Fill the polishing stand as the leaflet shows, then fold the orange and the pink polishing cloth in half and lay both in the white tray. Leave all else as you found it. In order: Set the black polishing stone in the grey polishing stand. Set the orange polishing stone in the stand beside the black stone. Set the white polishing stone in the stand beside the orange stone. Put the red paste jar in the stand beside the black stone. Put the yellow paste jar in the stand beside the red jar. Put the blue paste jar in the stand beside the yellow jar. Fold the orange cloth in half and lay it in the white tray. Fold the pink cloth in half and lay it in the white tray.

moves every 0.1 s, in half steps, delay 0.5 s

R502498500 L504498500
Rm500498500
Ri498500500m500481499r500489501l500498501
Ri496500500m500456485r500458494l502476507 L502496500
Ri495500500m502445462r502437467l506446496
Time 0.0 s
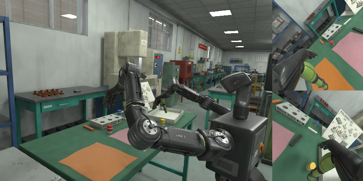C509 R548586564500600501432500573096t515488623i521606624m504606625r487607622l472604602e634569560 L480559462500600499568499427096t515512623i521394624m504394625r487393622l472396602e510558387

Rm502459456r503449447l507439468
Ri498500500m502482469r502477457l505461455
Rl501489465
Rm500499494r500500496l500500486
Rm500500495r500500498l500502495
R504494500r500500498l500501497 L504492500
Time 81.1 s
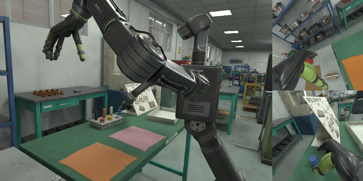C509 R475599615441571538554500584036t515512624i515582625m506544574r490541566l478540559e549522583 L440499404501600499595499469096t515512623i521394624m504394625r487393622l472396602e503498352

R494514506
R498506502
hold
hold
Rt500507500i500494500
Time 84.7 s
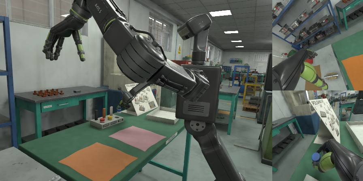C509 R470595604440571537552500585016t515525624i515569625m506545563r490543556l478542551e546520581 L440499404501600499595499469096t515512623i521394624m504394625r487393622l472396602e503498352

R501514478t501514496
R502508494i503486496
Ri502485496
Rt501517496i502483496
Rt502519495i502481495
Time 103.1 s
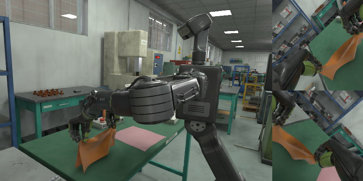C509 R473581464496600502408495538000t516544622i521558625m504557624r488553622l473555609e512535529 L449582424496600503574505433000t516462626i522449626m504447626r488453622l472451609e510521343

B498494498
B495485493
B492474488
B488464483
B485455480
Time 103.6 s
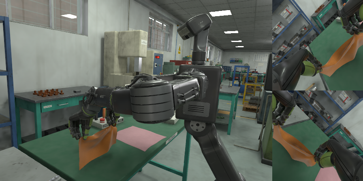C509 R473580464496600503408495538000t516544622i521558625m504557624r488553622l473555609e511531529 L449580424496600503574505433000t516462626i522449626m504447626r488453622l472451609e511520343

B483447476
B481443474
B479438472
B478436471
B479437471
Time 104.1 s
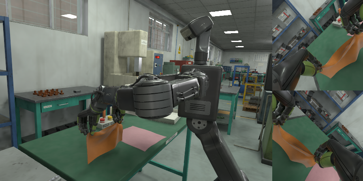C509 R483580482496600503410495543000t516544622i521558625m504557624r488553622l473555609e524531546 L457581443496600503571505429000t516462626i522449626m504447626r488453622l472451609e514520360

B480440472
R500498498 B481444474
B483449477
B485456480
B488465484
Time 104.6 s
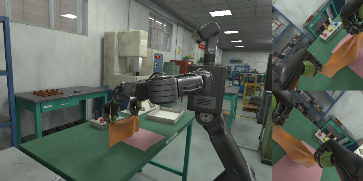C509 R508580519496600504415495552000t516544622i521558625m504557624r488553622l473555609e555531578 L478580484496600503563505422000t516462626i522449626m504447626r488453622l472451609e526520394

B492475489
B496485494
hold
hold
hold
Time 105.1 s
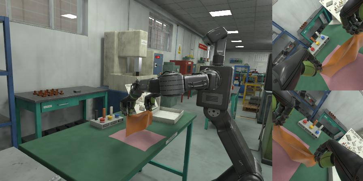C509 R528580545496600504419495558000t516544622i521558625m504557624r488553622l473555609e578531598 L496580512496600503557505418000t516462626i522449626m504447626r488453622l472451609e536520417

hold
hold
hold
hold
hold
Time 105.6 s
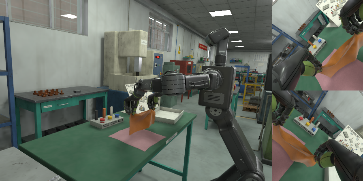C509 R532580550497600504420495559000t516544622i521558625m504557624r488553622l473555609e585531604 L499581517497600504556505417000t516462626i522449626m504447626r488453622l472451609e540520424

hold
hold
hold
L504496502
hold
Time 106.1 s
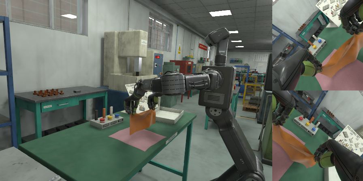C509 R533580550497600504420495559000t516544622i521558625m504557624r488553622l473555609e585531604 L499580518496600504556505417000t516462626i522449626m504447626r488453622l472451609e540520424

hold
hold
hold
hold
hold
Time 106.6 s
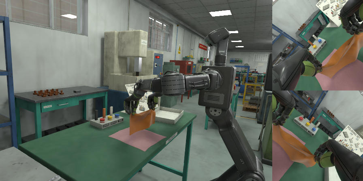C509 R533580550497600504420495559000t516544622i521558625m504557624r488553622l473555609e585531604 L499580517496600504556505417000t516462626i522449626m504447626r488453622l472451609e540520424

hold
hold
hold
hold
hold
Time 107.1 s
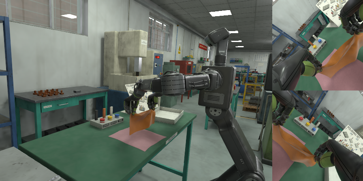C509 R532580550497600504420495559000t516544622i521558625m504557624r488553622l473555609e585531604 L499580517496600504556505417000t516462626i522449626m504447626r488453622l472451609e540520424

hold
hold
hold
hold
hold
hold
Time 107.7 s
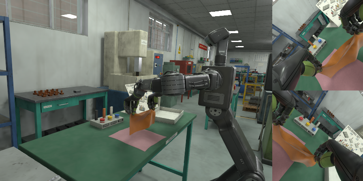C509 R532580550497600504420495559000t516544622i521558625m504557624r488553622l473555609e585531604 L499580517496600504556505417000t516462626i522449626m504447626r488453622l472451609e540520424

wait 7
R517492521498498498500 L517494517498498498500
R532486542496496496500e523470551 L534490536496496496500
R545480566494494494500e538462572 L553484557494496494500
R554478575494492492500 L564480567494494492500
R560478579493492490500 L570480571493492490500
R560478577493492490500 L570480571493492490500
R558480575493492490500 L570480569493492490500
R558482575493492490500 L570482567493492490500
R558484575493492490500 L570484569493492490500
